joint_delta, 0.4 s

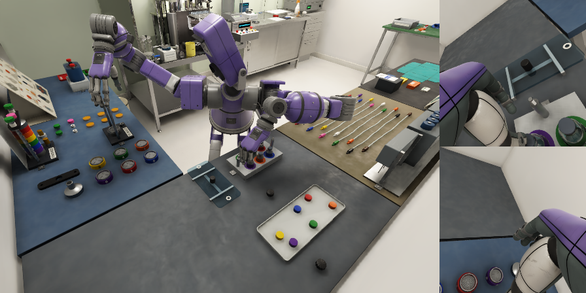R joints 54 118 23 91 -64 90 -169, 402 -418 307, 0 0 -100, 100 0 0, 96, tips 15 -12 123, 21 106 124, 4 106 125, -13 107 122. L joints 148 53 -88 129 89 -67 40, 448 71 82, -1 1 -100, -75 66 1, 17, tips 15 -24 124, 15 -69 126, 6 -44 72, -10 -40 66. Torso joints 252. Base. Camera 1085 0 672, -77 -5 -64, -7 100 1

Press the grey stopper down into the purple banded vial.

R496502501498501498499500 L494502478508477518507499t500500500i499501500m500500501r500500500 B500500500
